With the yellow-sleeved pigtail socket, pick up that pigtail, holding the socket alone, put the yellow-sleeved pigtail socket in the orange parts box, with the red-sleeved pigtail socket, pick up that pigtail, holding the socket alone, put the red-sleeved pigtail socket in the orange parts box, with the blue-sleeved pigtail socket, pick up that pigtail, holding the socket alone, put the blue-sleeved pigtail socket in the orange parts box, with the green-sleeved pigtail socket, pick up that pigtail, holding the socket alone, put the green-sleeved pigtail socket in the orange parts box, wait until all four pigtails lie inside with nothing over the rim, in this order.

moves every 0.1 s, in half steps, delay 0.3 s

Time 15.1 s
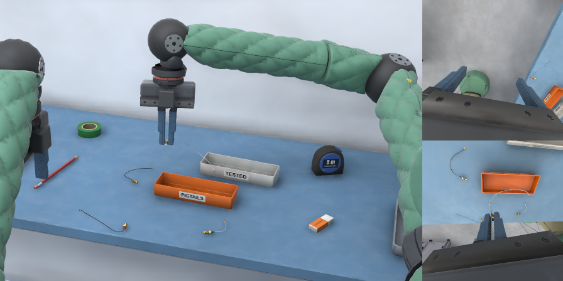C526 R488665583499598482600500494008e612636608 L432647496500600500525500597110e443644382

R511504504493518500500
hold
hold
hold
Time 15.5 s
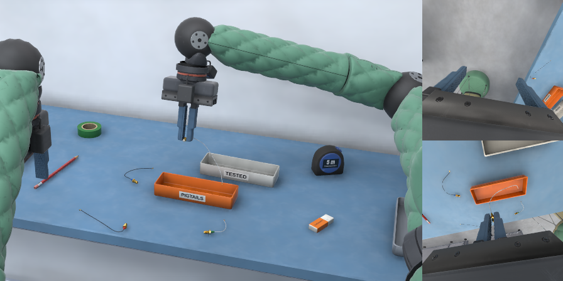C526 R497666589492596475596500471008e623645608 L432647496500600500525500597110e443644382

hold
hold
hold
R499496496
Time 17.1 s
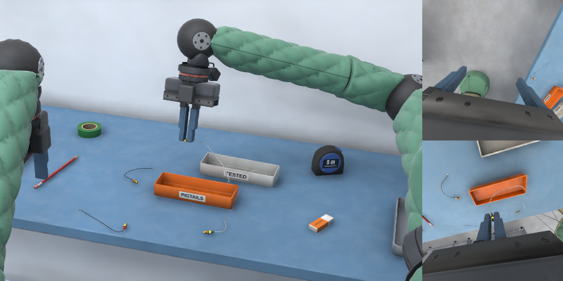C526 R497667589492596473595499468008e624646608 L432647496500600500525500597110e443644382

hold
hold
hold
hold
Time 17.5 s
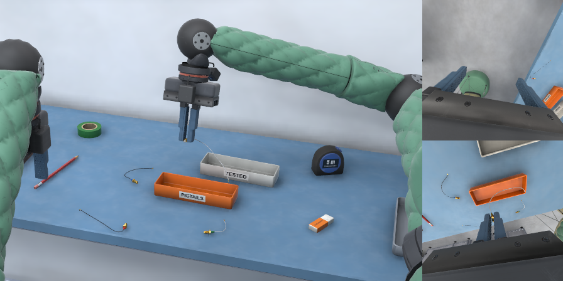C526 R497667589492596473595499468008e624646608 L432647496500600500525500597110e443644382

hold
hold
hold
R499510496
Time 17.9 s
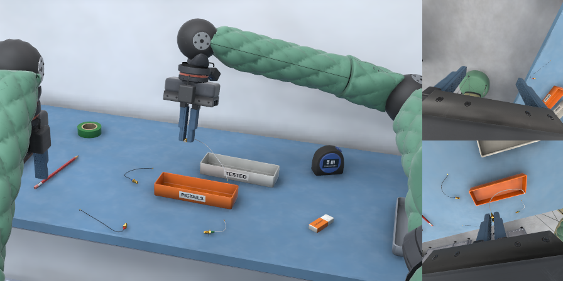C526 R497667589492596473595499468008e624646608 L432647496500600500525500597110e443644382

R498528494
R493542490
R488550487
R480552483e481490501
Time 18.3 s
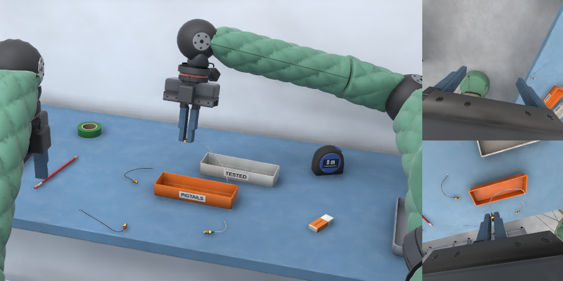C526 R497668589492596473595499468008e624646608 L432647496500600500525500597110e443644382

R477550482
R479540488
R482534496
R486526501501502502500
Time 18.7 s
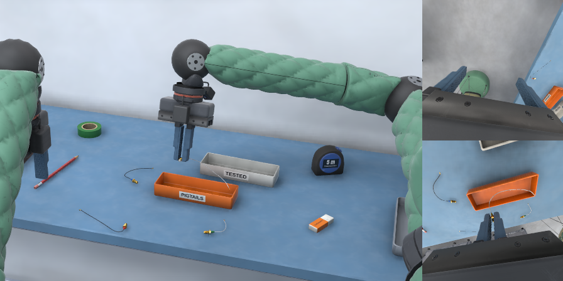C526 R493679587492596473595499468008e623647608 L432647496500600500525500597110e443644382

R491520504
R496518508
R496518511
R496516508503500500500
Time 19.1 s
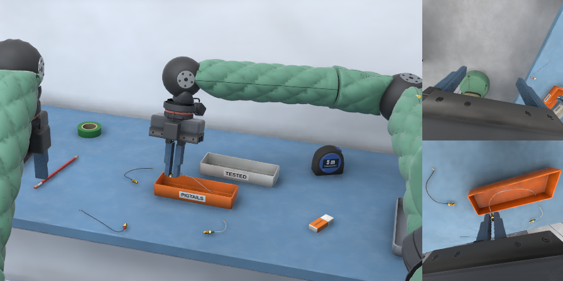C526 R489688586491596474595500468008e620646608 L432647496500600500525500597110e443644382

R498512504504500499500
R498510501512500496500
R499512498520500493500
R500512497524500492500
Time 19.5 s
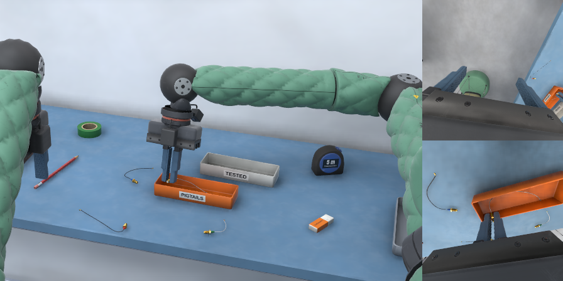C526 R488692588491596474595500467008e619646609 L432647496500600500525500597110e443644382

R502512499526500491500
R502510499522500493500
R502506499518500494506
R502502499512500496500
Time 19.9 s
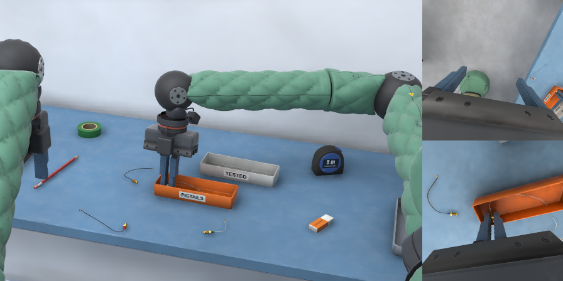C526 R487696588495599487595500467008e616644609 L432647496500600500525500597110e443644382

hold
hold
hold
hold
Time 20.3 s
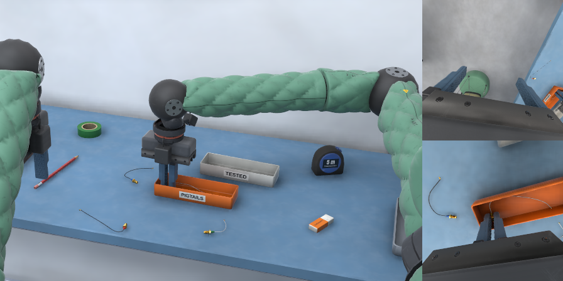C526 R487698589500600500595500467009e613642609 L432647496500600500525500597110e443644382

hold
R502472496
R500446493500498500506
R488432474500496500500
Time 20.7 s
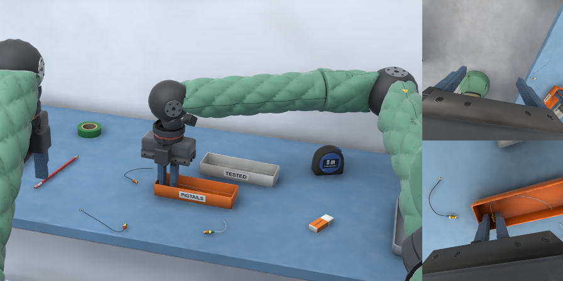C526 R487698589500600500595500467014e612642609 L432647496500600500525500597110e443644382

R473430450500494500500
R457448425500490500500e430446492
R450474413499486498500e420444490
R447492408500482500500
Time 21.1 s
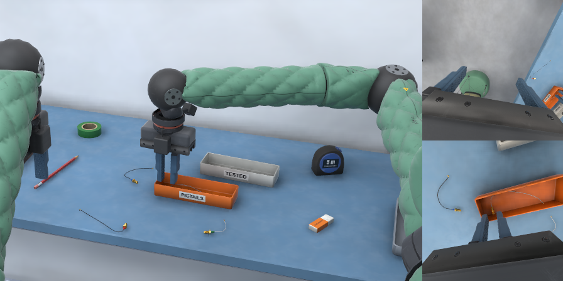C526 R486690587500600500595500469020e611640608 L432647496500600500525500597110e443644382

R448500409500480500500
R456506418500480500500 L503496498
R464510432498482501500e432476486
R475512453498486501500
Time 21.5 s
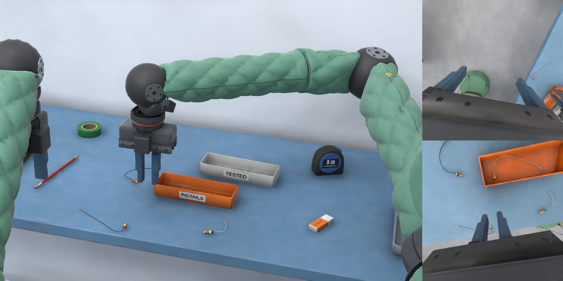C526 R477683572500600500597500477020e597629606 L432647496500600500525500597110e443644382

R487510472498490501500
R496506488
R499500496
hold
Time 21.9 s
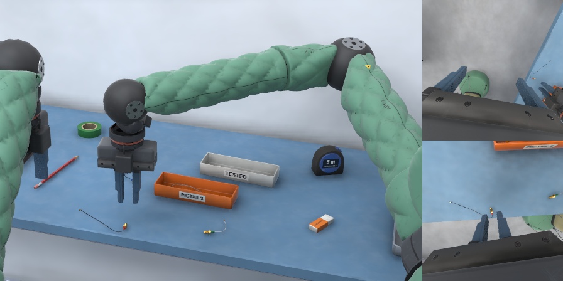C526 R468685556500600500600500490020e584624604 L432647496500600500525500597110e443644382

hold
hold
R500498497 L502494499
Re486492498 L502486499e503494510
R503498498e487486500 L503478498e502486509
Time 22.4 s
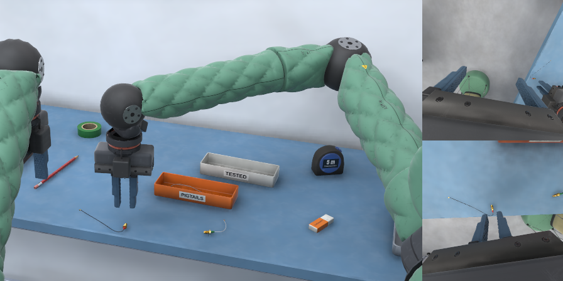C526 R467687554500600499600500493020e583624604 L432647496500600500525500597110e443644382

Re487482500 L502472496e502480509
Re486482501 L502470496e502476509
Re483478500 L500464497e502470509
Re483474500 L502460499e503468510
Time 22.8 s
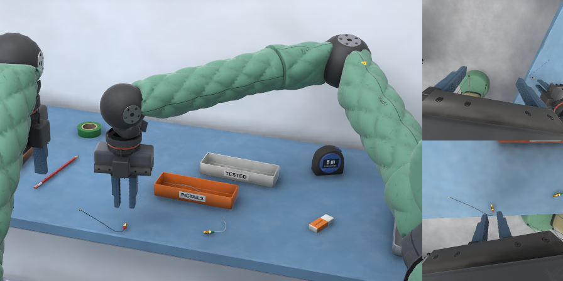C526 R467687554500600499600500493020e583622604 L432644496500600500525500597110e443642382

Re483474500 L503460498e503466510
Re483472500 L503456498e503464510
Re482472499 L502456496e503464510
Re482474499 L502458496e503466510
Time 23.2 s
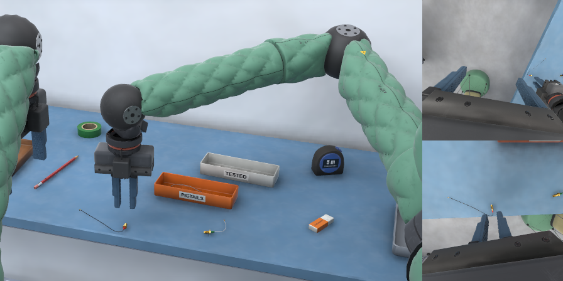C526 R467687554500600499600500493020e582617604 L432636496500600500525500597110e443635382

Re482476499 L500460497e503468510
Re482478499 L502464499e501472512
R502494499e482482499 L503470498e501478512
Re484486499 L503476498e504482512
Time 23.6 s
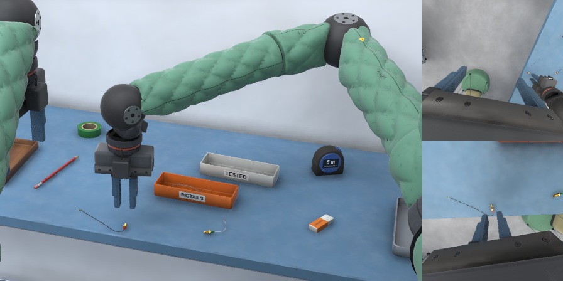C526 R467687554500600499600500493020e581611604 L432628496500600500525500597110e443626382

L502484496e502490509
L500490497
hold
hold
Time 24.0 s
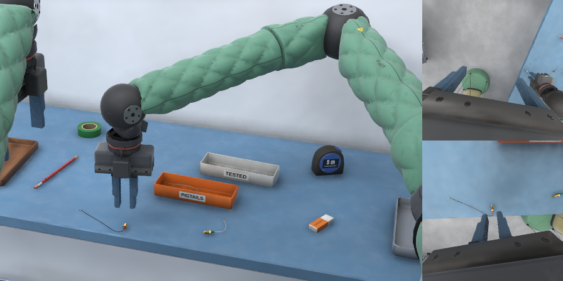C526 R467687554500600499600500493020e580606605 L432622496500600500525500597110e443620382

hold
hold
hold
hold
hold
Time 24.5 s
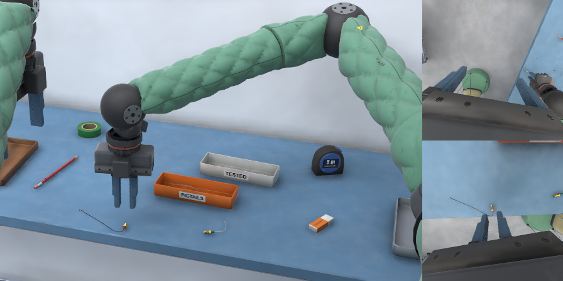C526 R467687554500600499600500493020e580606605 L432622496500600500525500597110e443619382

hold
R500500497
R500518497502502499500
R500538497502506499500
R499546498501506502500e481532501
R502542499501504502500e485542504
R502530499
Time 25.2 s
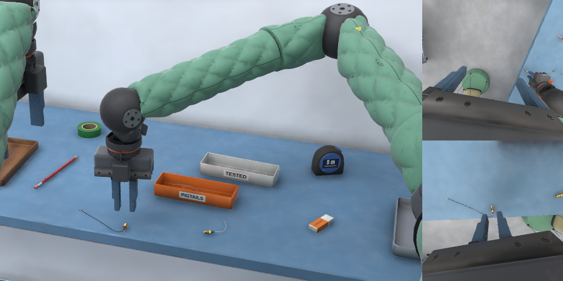C526 R467689554501600500600499493020e580606604 L432622496500600500525500597110e443619382

R500516497
R502504496
hold
hold
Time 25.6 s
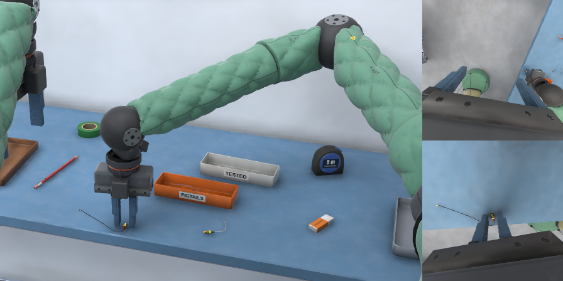C526 R467699554500600500599500489020e578612605 L432622496500600500525500597110e443619382

R502496499500500500487
hold
R500496497
R500496497
R500496497500500500497
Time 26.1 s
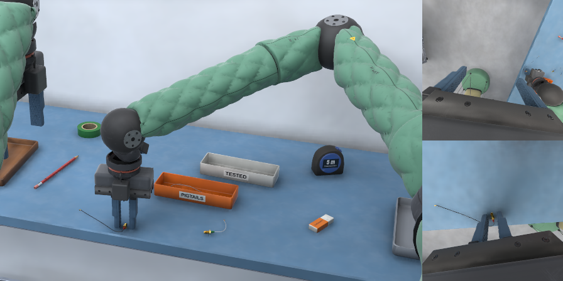C526 R467699554500600500599500489020e578613605 L432622496500600500525500597110e443619382

hold
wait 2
R502472499
R504442499
R510414503
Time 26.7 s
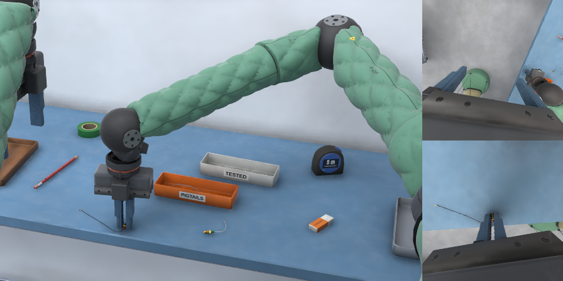C526 R467699554500600500599500489008e578613605 L432622496500600500525500597110e443619382

R518398507e520478500
R536400518500498500500e541486505
R555412534500496500500e560498508
R572434546500494500500
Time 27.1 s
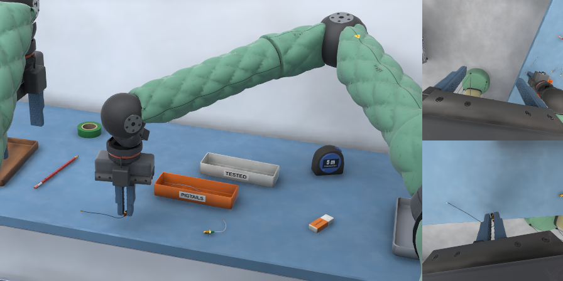C526 R467689554500600500599500489008e581611606 L432622496500600500525500597110e443619382

R585450554500492500500
R593468558500490497500
R592480557500490497500
R592488557502490499500
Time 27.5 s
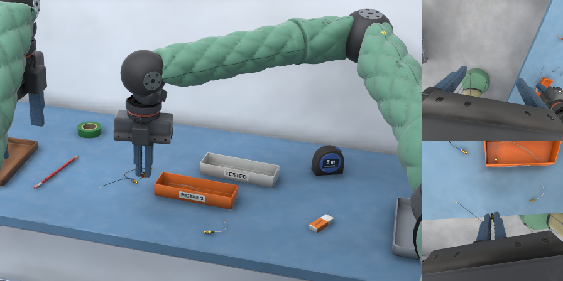C526 R478671561499600500600501492008e596610607 L432622496500600500525500597110e443619382

R593494558500490500500
R584500552500492500500 L502496496
R569506543502494499500
R547510527500494497500
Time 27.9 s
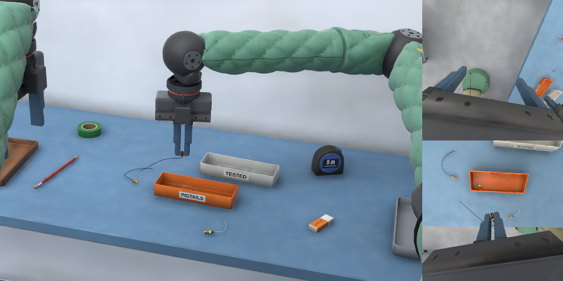C526 R495666573500600500600500499008e619622609 L432622496500600500525500597110e443619382

R526510515
R512504506
hold
hold
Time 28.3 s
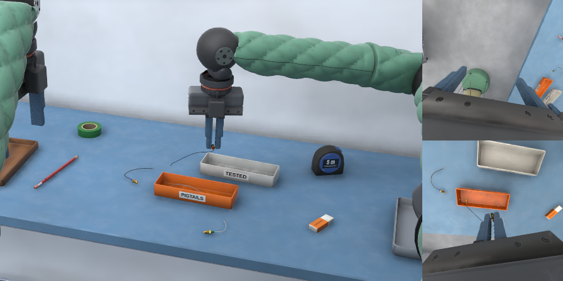C526 R512668584500600500600500505008e635632606 L432622496500600500525500597110e443619381

hold
hold
hold
R500496497
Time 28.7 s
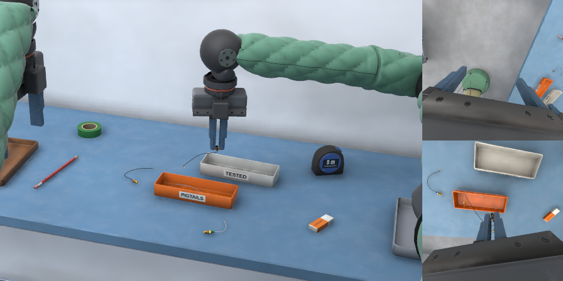C526 R514669585500600500600500505008e636633606 L432622496500600500525500597110e443619382

hold
hold
hold
hold
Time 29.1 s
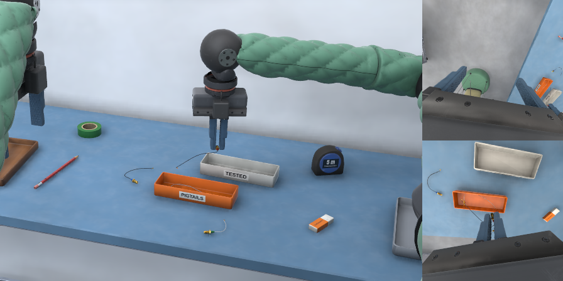C526 R514669585500600500600500505008e636633606 L432622496500600500525500597110e443619382

hold
hold
hold
hold
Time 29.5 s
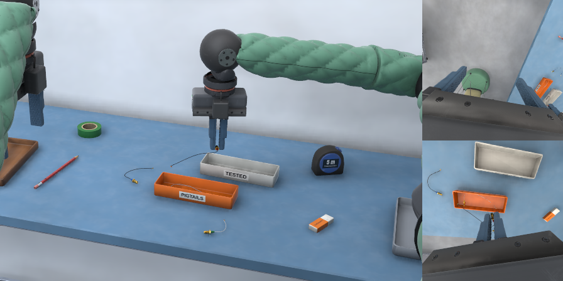C526 R513669585500600500600500505008e636633606 L432622496500600500525500597110e443619382

hold
hold
hold
hold
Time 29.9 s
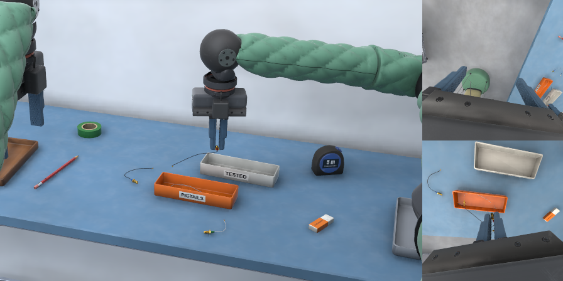C526 R513669585500600500600500505008e636633606 L432622496500600500525500597110e443619382

hold
hold
hold
hold
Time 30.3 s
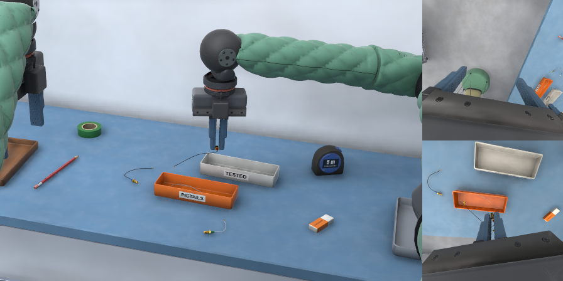C526 R513669585500600500600500505008e636633606 L432622496500600500525500597110e443619382

hold
hold
hold
hold
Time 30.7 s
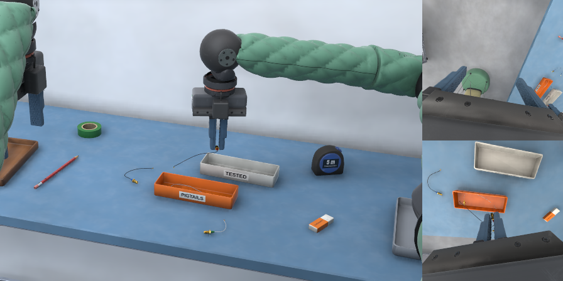C526 R513669585500600500600500505008e636633606 L432622496500600500525500597110e443619382

R502522499
R502548499
R506564498
R510570497
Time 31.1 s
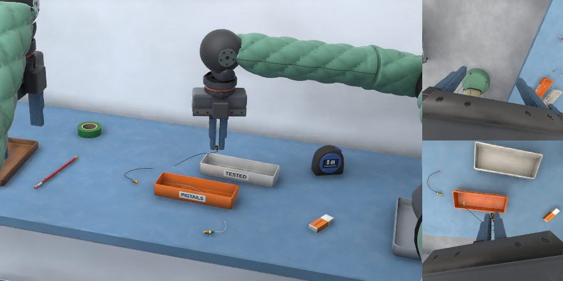C526 R513669585500600500600500505008e636633606 L432622496500600500525500597110e443619382

R517572492
R521566492e512516496
R515554494e505514496
R506544495
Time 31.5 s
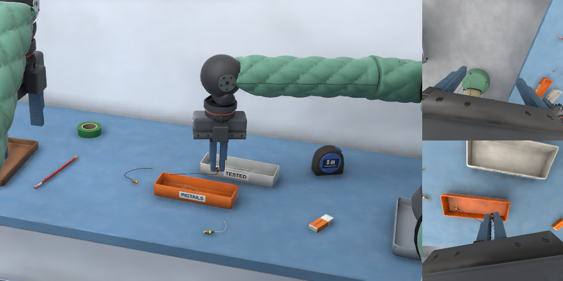C526 R514682586500600499600500505008e639635606 L432622496500600500525500597110e443619382

R500528497
R500518497501500502506
R500506497
R500498497500500500500
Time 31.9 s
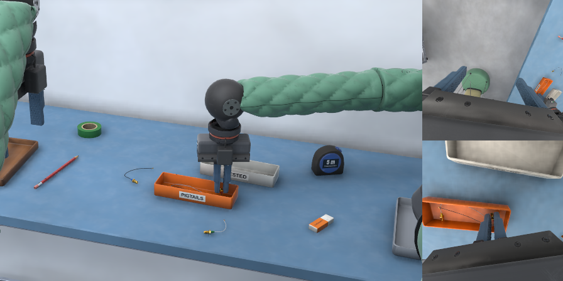C526 R517696585500600500600500505008e642638605 L432622496500600500525500597110e443619382

hold
hold
hold
R503496498
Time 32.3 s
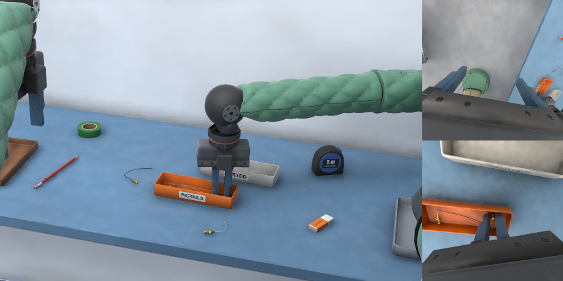C526 R517698585500600500600500505014e642638605 L432622496500600500525500597110e443619382

hold
hold
hold
hold
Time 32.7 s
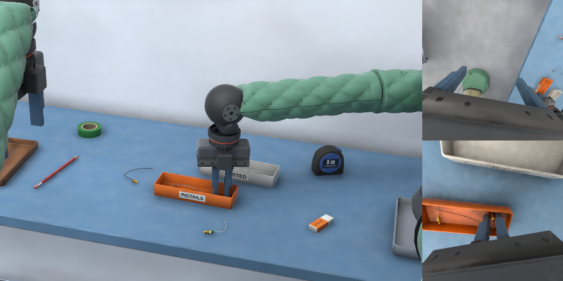C526 R517698585500600500600500505014e642638605 L432622496500600500525500597110e443619382

hold
hold
hold
hold
